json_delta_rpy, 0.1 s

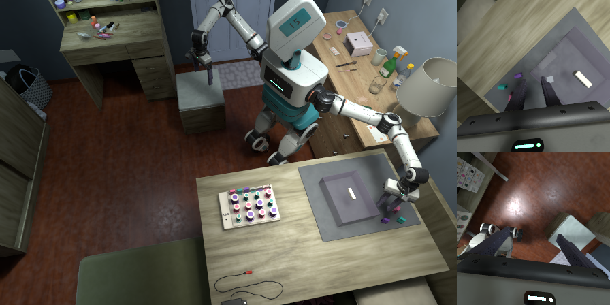R 381 -355 252, 0 0 -100, 0 -100 0, 128. L 152 774 137, 16 7 -99, 45 -89 1, 38. Base. Camera 985 658 1375, -31 -40 -86, -78 62 -1

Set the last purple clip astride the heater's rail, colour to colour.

{"left": {"position": {"x": -4.9, "y": 14.5, "z": -12.9}, "rotation": {"roll": 0.1, "pitch": 0.2, "yaw": 2.8}}}
